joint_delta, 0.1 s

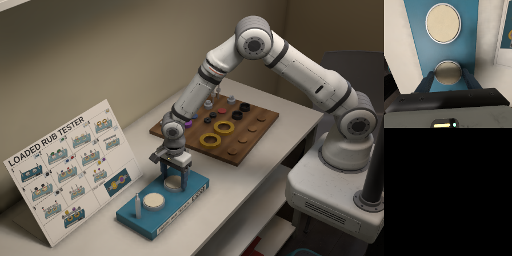R joints -34 47 102 0 31 -56, 509 303 68, 0 0 -100, 100 0 0, 71. Torso joints 537. Base. Camera -286 1307 1203, 47 -66 -58, -81 -59 1

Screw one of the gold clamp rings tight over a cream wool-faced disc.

R507482508500510478521 B500500500
